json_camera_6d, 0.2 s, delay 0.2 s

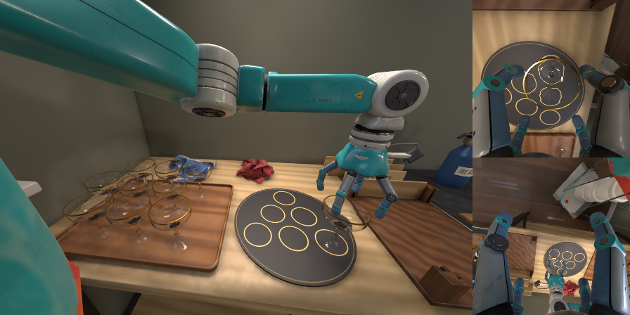R 282 -45 -43, 0 91 42, -74 -28 61, 126, tips 0 -73 123, 72 0 123, 0 72 123, -72 0 123. L 246 90 349, 1 90 43, 63 33 -70, 99, tips 0 56 123, 56 0 123, 0 -56 123, -56 0 123. Head 42 25. Camera 380, 0 -91 -42
{"right": {"position": [0.282, -0.045, -0.043], "rotation": [-0.669, 0.317, -0.672, -0.743, -0.280, 0.608], "gripper": 0.126, "thumb": [0.000, -0.073, 0.123], "index": [0.072, 0.000, 0.123], "middle": [0.000, 0.072, 0.123], "ring": [-0.072, 0.000, 0.123]}, "left": {"position": [0.246, 0.090, 0.349], "rotation": [0.775, -0.273, 0.569, 0.631, 0.327, -0.703], "gripper": 0.099, "thumb": [0.000, 0.056, 0.123], "index": [0.056, 0.000, 0.123], "middle": [0.000, -0.056, 0.123], "ring": [-0.056, 0.000, 0.123]}, "head": [0.732, 0.436]}

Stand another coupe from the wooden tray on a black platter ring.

{"right": {"position": [0.282, -0.045, -0.043], "rotation": [-0.669, 0.317, -0.673, -0.744, -0.280, 0.607], "gripper": 0.126, "thumb": [0.000, -0.073, 0.123], "index": [0.072, 0.000, 0.123], "middle": [0.000, 0.072, 0.123], "ring": [-0.072, 0.000, 0.123]}, "left": {"position": [0.176, 0.048, 0.368], "rotation": [0.799, -0.257, 0.544, 0.602, 0.340, -0.723], "gripper": 0.099, "thumb": [0.000, 0.057, 0.123], "index": [0.056, 0.000, 0.123], "middle": [0.000, -0.056, 0.123], "ring": [-0.056, 0.000, 0.123]}, "head": [0.731, 0.436]}
